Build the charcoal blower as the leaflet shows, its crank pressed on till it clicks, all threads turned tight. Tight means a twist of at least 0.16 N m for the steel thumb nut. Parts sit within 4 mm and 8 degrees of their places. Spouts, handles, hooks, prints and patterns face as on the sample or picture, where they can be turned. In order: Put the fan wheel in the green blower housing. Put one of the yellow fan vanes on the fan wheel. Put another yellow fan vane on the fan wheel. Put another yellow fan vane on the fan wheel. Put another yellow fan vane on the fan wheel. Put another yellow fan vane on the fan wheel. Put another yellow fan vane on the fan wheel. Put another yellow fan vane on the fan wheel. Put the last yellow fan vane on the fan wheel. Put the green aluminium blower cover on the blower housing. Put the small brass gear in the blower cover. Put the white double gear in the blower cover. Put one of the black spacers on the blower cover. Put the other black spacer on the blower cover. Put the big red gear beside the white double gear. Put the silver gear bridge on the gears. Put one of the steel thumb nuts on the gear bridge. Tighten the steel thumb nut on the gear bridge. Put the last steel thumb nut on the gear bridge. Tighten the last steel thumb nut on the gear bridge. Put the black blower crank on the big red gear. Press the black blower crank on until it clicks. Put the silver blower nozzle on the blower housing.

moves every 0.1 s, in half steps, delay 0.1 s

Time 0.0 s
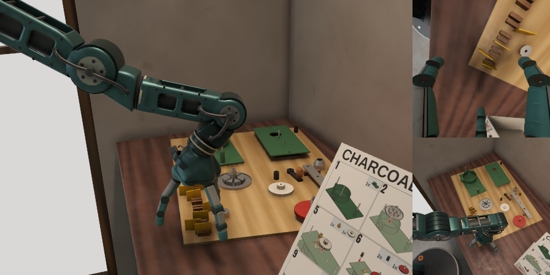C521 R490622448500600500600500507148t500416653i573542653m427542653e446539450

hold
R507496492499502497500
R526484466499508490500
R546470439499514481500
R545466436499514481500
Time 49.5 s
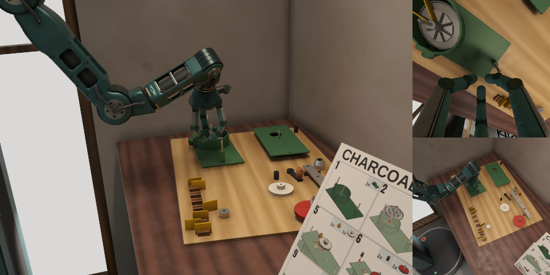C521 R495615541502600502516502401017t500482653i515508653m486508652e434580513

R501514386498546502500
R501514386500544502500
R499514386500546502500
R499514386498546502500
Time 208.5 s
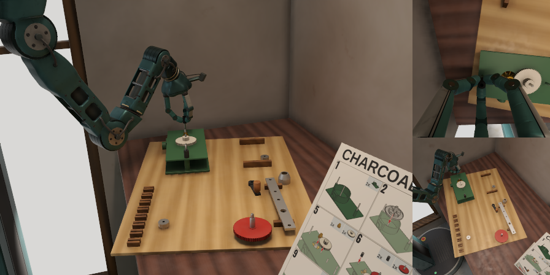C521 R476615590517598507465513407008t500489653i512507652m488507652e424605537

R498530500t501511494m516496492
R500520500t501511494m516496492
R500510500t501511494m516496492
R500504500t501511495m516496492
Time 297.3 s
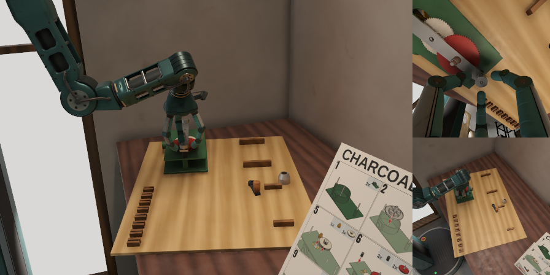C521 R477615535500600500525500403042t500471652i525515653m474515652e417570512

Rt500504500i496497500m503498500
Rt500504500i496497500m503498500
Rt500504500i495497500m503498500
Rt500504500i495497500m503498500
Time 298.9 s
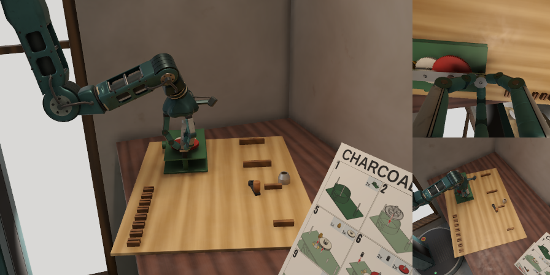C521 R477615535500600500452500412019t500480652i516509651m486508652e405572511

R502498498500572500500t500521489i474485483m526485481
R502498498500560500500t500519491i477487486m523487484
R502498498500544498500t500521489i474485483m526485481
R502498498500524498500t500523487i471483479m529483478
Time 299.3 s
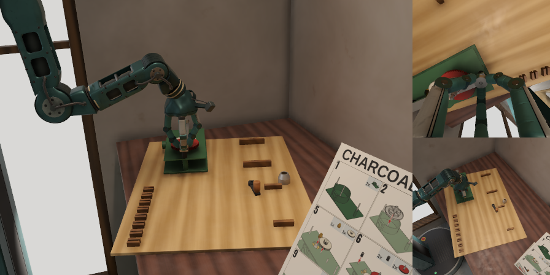C521 R477615535500600500414500449018t500481651i515509651m486508652e399573511

Rt500526485i468482476m532482475
hold
hold
R502496498t500513493i483490490m517490489
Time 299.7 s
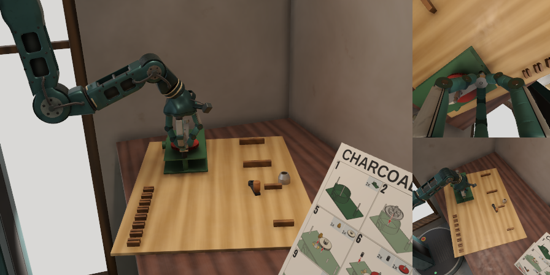C521 R477615535501600501411501455018t500481651i515509651m486508652e399573511

R500494498t500499500i499500500m501500500
Rt500499500i501500500m499500500
Rt500499500i501501500m499501500
Rt500499499i501501499m499500499
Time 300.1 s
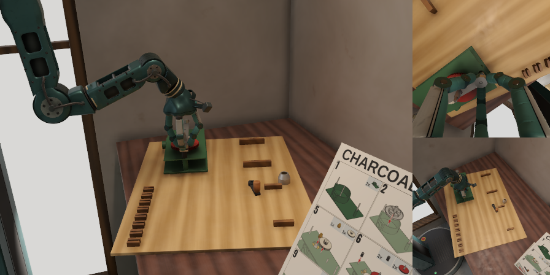C521 R477615535501600500411501455023t500479652i517510652m484509653e399573511

R500500500500496502500t500498500i502501500m499500499
R500500500500480502500t500494500i505503500m494504499
R500500500500460500500t500495501i505503501m492504500
R498500500500434500500t500497501m494503501
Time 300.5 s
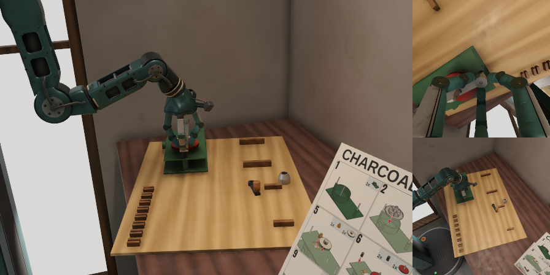C521 R477615535500600500416500446030t500475652i520512652m480511652e400573511

R498500500500414500500m498501501
R500500500500404500500
R502500500500402500500
R502500500500402500500
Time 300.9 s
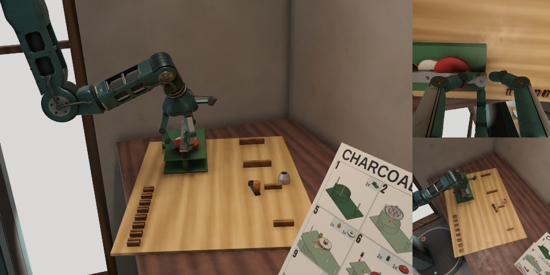C521 R477615535500600500462500407036t500473653i523513652m477513653e405572511

R502500500500406500500
R502500498500422500500
R500500498500444502500
R500500500500470502500
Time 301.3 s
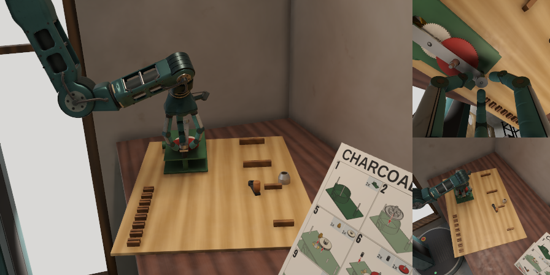C521 R477615535501600500522500403036t500473653i523513652m477513653e416570511

hold
hold
R500500500500500500500
hold
hold
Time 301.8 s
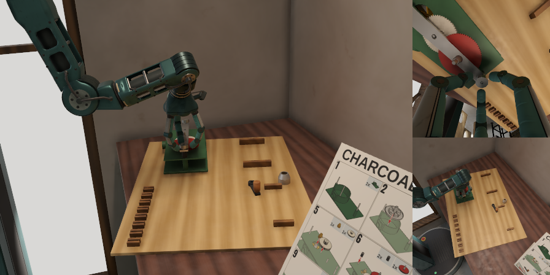C521 R477615535500600500531500405036t500473653i523513652m477513653e418569512

R500502498t500503500i498499500m503498500
Rt500505500i496498500m505497500
R500502498t500505500m505497500
Rt500505500i496498500m505497500
Rt500505500i496498500m505497500
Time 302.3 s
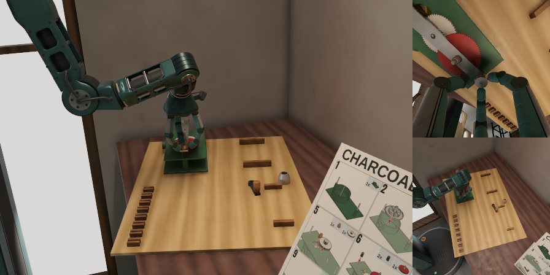C521 R477615535500600500531500405027t500478653i519511652m481511653e418569512

R500500500500504500500t500501500i496498501m505497500
R500500500500516500500i499499500m505497499
R500500500500532500500t500507497i493496497m508495496
R500500500500554500500t500519491i480488487m520488486
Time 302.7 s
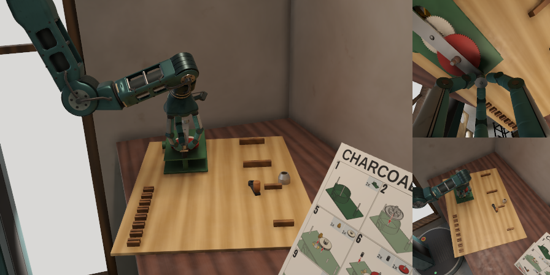C521 R477615535500600500523500403022t500479653i517510653m485509654e416570511

R500500500500570500500t500527485i470483478m530483477
R500500500500576500500
R500498500500576498500m529483478
R500498500498578498500t500526485m530483477
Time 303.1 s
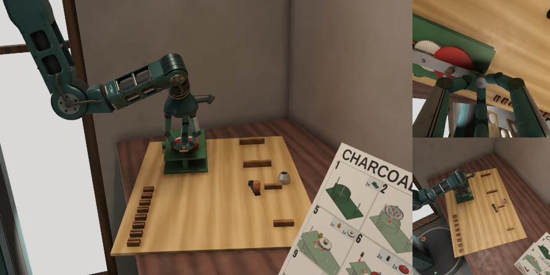C521 R477615535499600500474500403018t500481652i515509651m486508652e408572511

R500498500498578500500i471483479
R502498500500578500500t500528484i470482477m531481475
R502498500500576498500t500529483i469482476m532481474
R502498500500562498500t500528483m532481474
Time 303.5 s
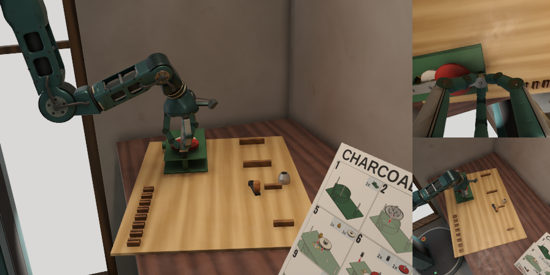C521 R477615535500600500427500432018t500481652i515509651m486508652e401573511

R502498500500546500500i470482476m532481474
R502498500500526500500
hold
hold
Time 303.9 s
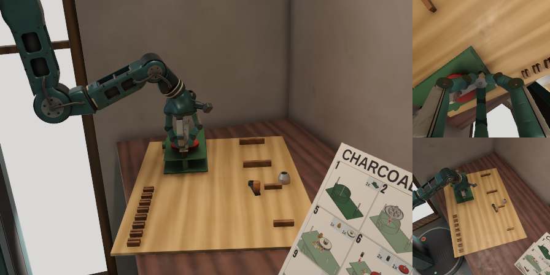C521 R477615535500600501411500455018t500481652i515509651m486508652e399573511

R502496500t500522488i476486484m525485482
R502494500t500508497i491495496m509494496
Rt500499500i501500500m499500500
Rt500499500
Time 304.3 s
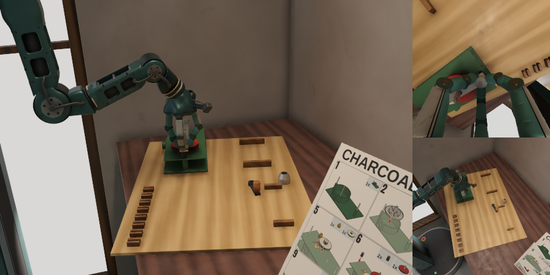C521 R477615535500600500411500455020t500480653i516509652m485509653e399573511

Rt500498499i501501499m499501499
R500498500500496500500t500498499i501501499m499500499
R500500500500480500500t500495500i504503500m495503499
R498502500500460502500i506503500m493504499
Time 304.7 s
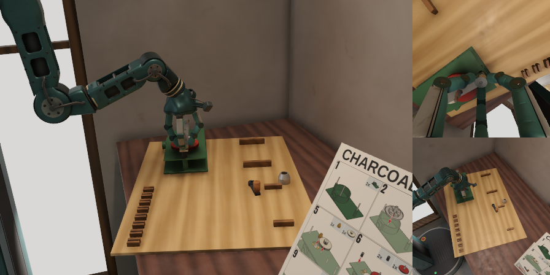C521 R478614535501600500413501450026t500477652i518511651m482510652e400573511

R498502500500434502500t500496501i504503501m494503500
R500500500500414500500t500498500
R500500500500404500500
R500500500500402500500
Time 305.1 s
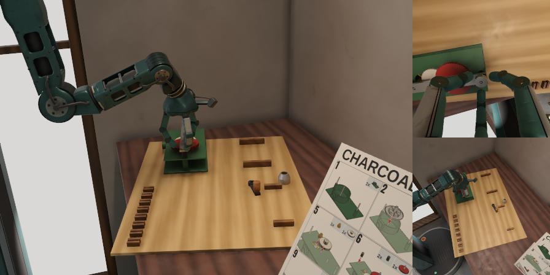C521 R477615535500600500454500411036t500473652i523513652m477513652e405572511

R502500500500402500500
R502500500500404500500
R502500500500422500500
R500500500500444502500
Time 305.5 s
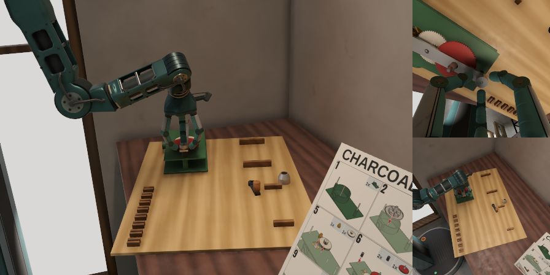C521 R477615535501600500518500402037t500473652i523513652m477514652e416570511

R500500500500470502500
hold
hold
R500500498t500502500i498499500m502499500
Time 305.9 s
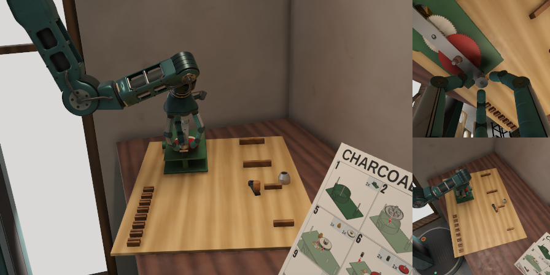C521 R477615535500600500531500405037t500473652i523513652m477514652e418569512

R501502496t500504500i496498500m504498500
Rt500504500i496498500
R500502500t500504500i496497500m504498500
Rt500504500i496497500m504498500
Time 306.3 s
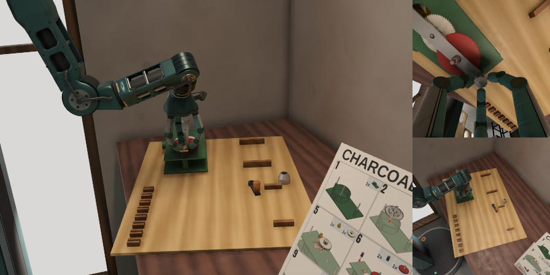C521 R477615535500600500530500405029t500477652i520511652m480512652e418569512

Rt500504500i496497500m504498500
R500500500t500504500i495497500m504498500
R500500500500502500500t500499500i500500499m504498500
R500500500500516500500t500505498i493496496m506497497
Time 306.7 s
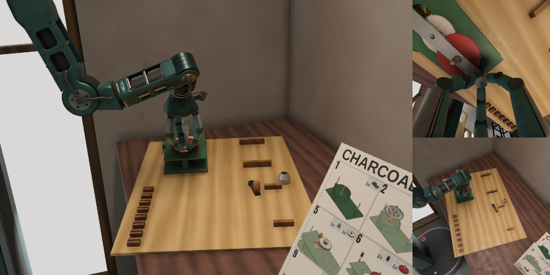C521 R477615535500600500530500405022t500480653i517510653m483510653e418569512

R500500500500534500500t500516492i480488487m519489488
R500500500500554500500t500521489i474485483m524486483
R500500500500570498500m523487484
R500498500500580498500t500522488i473484482m525485483
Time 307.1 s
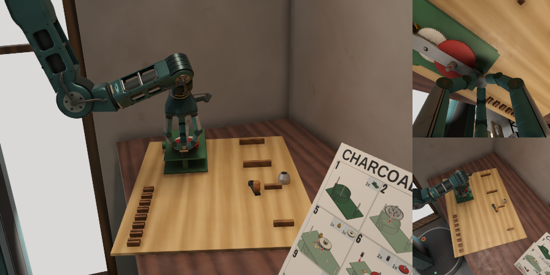C521 R477615535500600500495500400018t500482652i515509652m485509651e412571511

R500498500500580500500t500519490i476486485m522487486
R502498498500580500500t500522488i473484482m525485483
R502498498500578500500t500525486i470482478m528484479
R502498498500564498500t500527484i468481475m531482476
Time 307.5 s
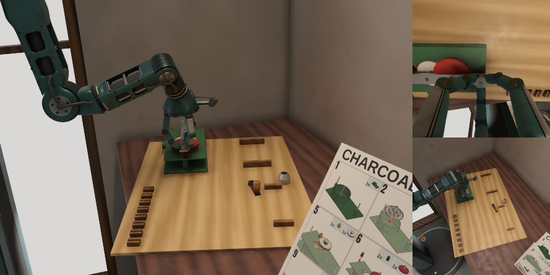C521 R477615535499600500441500419018t500482652i515509652m485509651e404573511

R500498498500548498500
R500498498500526500500
R501498496498510500500i467480474
hold
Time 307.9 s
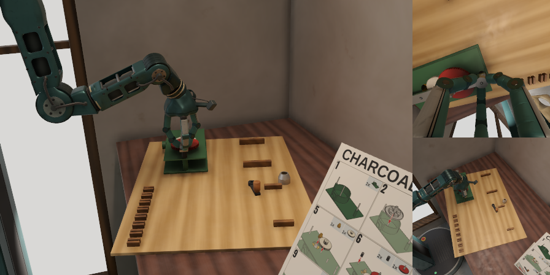C521 R477615535500600501425500434018t500483651i515509652m486508651e401573511

R501498496
R501498496500502500500
R501498496500514500500
R501498496500526500500
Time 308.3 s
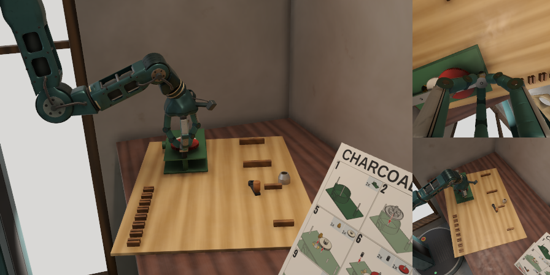C521 R477615535500600500424500435018t500483651i515509652m486508651e401573511

R501498496500534500500
R501498496500534500500
R501498496500522500500
hold
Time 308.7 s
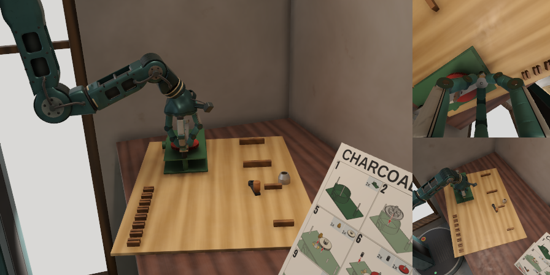C521 R477615535501600500411501454018t500483651i515509652m486508651e399573511

hold
R501496496t500520489i474484483m524486484
R498494498t500507497i490494496m509495496
Rt500499500i501500500m499500500
Rt500499500
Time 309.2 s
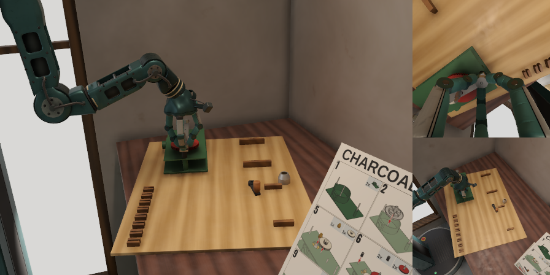C521 R477615535501600500411501454019t500482652i516509653m485509652e399573511

Rt500499499i501500499m499501499
R498500498500498502500t500499499i501501499m499501499
R500500500500480502500t500495500i505503500m496503500
R500500500500458500500t500493500m494504500
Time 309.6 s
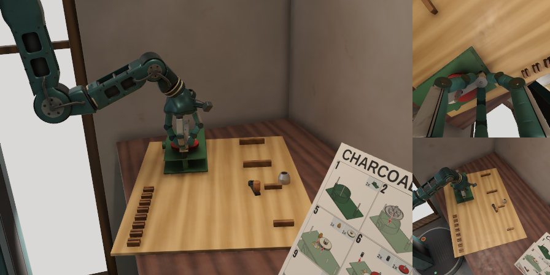C521 R477615535500600500412500453025t500479652i518510652m482510651e400573511

R500500500500432500500m495503501
R500500498500412500500t500498501i502501500
R500500500500402500500
R500500500500404500500
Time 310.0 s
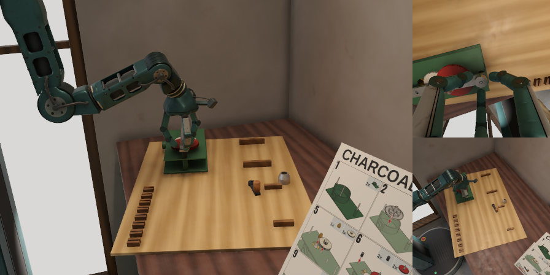C521 R477615535500600500447500415036t500473652i522513652m477513652e406572511

R502500500500420500500
R502500500500442500500
R500500500500468500500
hold
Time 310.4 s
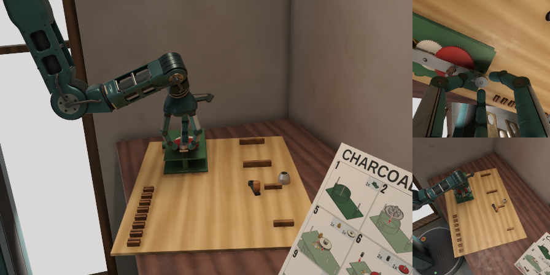C521 R477615535501600500496500400036t500473653i523513652m477513652e412571511

hold
hold
R502502498t500506500i496498500m504498500
hold
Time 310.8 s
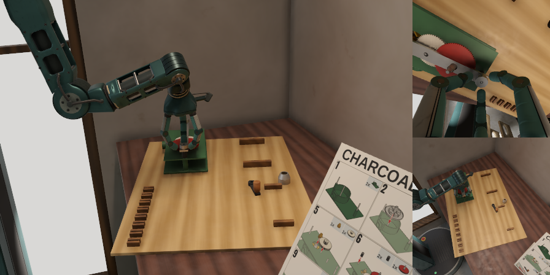C521 R477615535500600500498500400036t500474653i523513652m477513652e413571511

R500502498t500506500i496498500m504498500
Rt500506500i496498500m504498500
Rt500506500i496498500m504498500
R500500500500504502500t500501499i496498500m504498500
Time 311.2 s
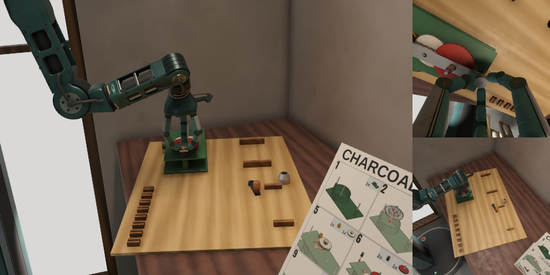C521 R478615535500600500498500400025t500480653i518511652m481511652e413571511

R500500500500516502500i499500500m504498500
R500502498500532500500t500509496i493496496m507496496
R500500500500552498500t500521491i480488488m519489488
R500500500500568498500t500525488i475486484m524486484
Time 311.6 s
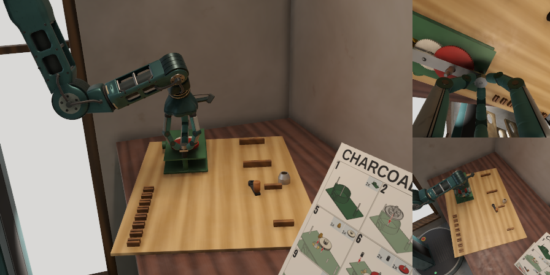C521 R477615535500600500482500402020t500481653i516509652m484509652e409572511

R500500498500576500500t500526486i473484481m526485482
R501500496500576500500t500527485i469482477m528484480
R501498494500564500500t500529482i466480473m530483476
R501498494500548498500i466480473m530483477
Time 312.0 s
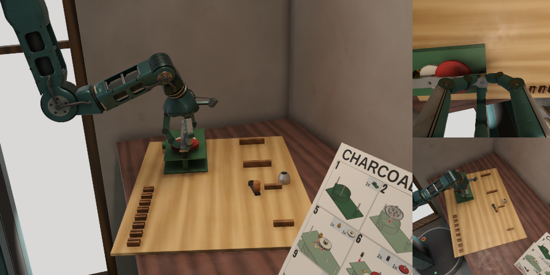C521 R477615536500600500436500423018t500484652i517510652m486508651e402573511

R501498494498528498500i466480474
Rt500528483
hold
hold
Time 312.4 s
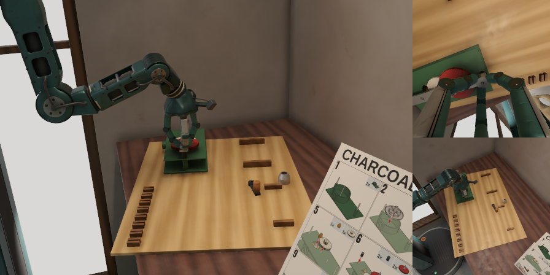C521 R477615536501600500425501434017t500484652i517510652m486508651e401573511

Rt500515492i481489489m516491490
R499496494500502502500t500500499i499500500m501500500
Rt500499500i501500500m499500500
Rt500499500i501501500m499501500
Rt500500499i501501499m499501499
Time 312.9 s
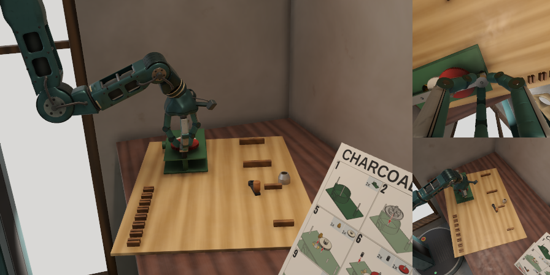C521 R477615535500600500424500434023t500480653i518510653m484509652e401573511

Rt500499499i502501500m499501499
R500494498t500495499i503502500m495503500
R500488498t500495499m494503501
R505480497500498500500m496502501
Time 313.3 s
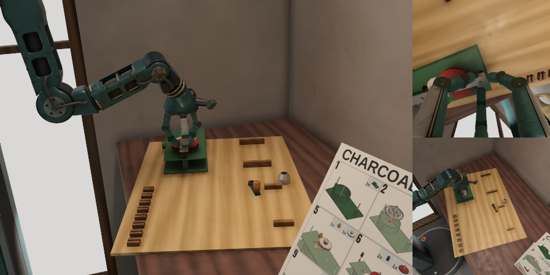C521 R477614535500600500424500435029t500477652i520512652m481511651e401573511

R511476494500494500500t500499500
R525470488500486500500
R536468482500478500500
R552468473500470500500
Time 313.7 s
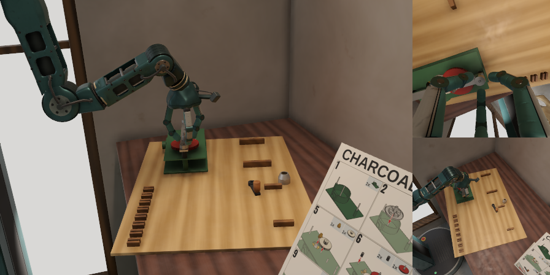C521 R481608533500600500429500430033t500475652i521512652m478513652e405572511

R565470467500462500500
R579474460500454500500
R588480453500446500500
R593482450500442500500
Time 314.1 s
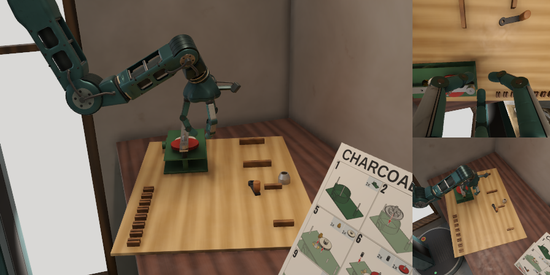C521 R495603526500600500453500412033t500475652i521512652m478513652e422568510

R592484452500442500500
R585486457500446500500
R576486461500450500500
R563488467500458500500
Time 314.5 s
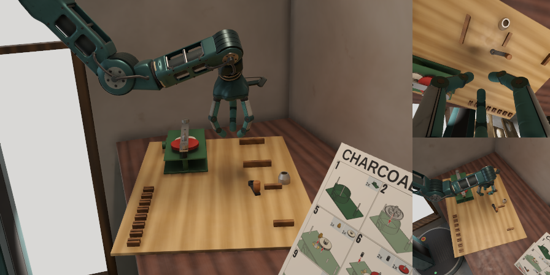C521 R514600516500600500491500400033t500475652i521512652m478513652e445555505

R548492474500466498500
R532496484500476498500
R520496490500486500500
R509498496498494500500
